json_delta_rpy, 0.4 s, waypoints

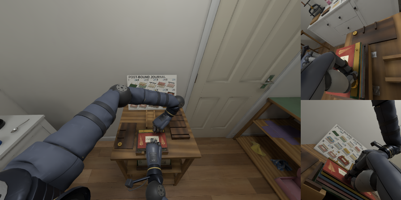R 397 122 77, 68 25 -69, 65 24 72, 0, tips 12 49 121, 21 51 126, 4 54 127, -13 51 122, -27 53 109. L 506 103 86, 0 1 -100, 75 -66 -1, 0, tips 27 -52 117, 20 -56 125, 3 -56 125, -10 -42 56, -22 -42 51. Base. Camera 129 30 632, 74 25 -63, 32 -95 0

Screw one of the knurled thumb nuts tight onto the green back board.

{"right": {"position": {"x": 1.3, "y": -1.1, "z": -3.2}, "rotation": {"roll": 0.0, "pitch": 0.4, "yaw": 0.0}, "thumb": {"thumb_x": 3.3, "thumb_y": -0.7, "thumb_z": 0.9}, "index": {"index_x": -0.7, "index_y": -3.7, "index_z": -1.3}, "middle": {"middle_x": 0.6, "middle_y": -5.0, "middle_z": -2.6}, "ring": {"ring_x": 0.0, "ring_y": -0.8, "ring_z": -0.1}, "little": {"little_x": 0.1, "little_y": 0.1, "little_z": 0.0}}, "left": {"position": {"x": 2.8, "y": -7.2, "z": 0.6}, "rotation": {"roll": -0.3, "pitch": -0.1, "yaw": 0.5}, "grip": 0.11, "thumb": {"thumb_x": -8.8, "thumb_y": 24.6, "thumb_z": 6.9}, "index": {"index_x": 3.1, "index_y": -10.2, "index_z": 0.2}, "middle": {"middle_x": 2.4, "middle_y": -11.4, "middle_z": 0.0}, "ring": {"ring_x": 0.0, "ring_y": 2.0, "ring_z": 8.2}, "little": {"little_x": 0.9, "little_y": 2.0, "little_z": 7.1}}}
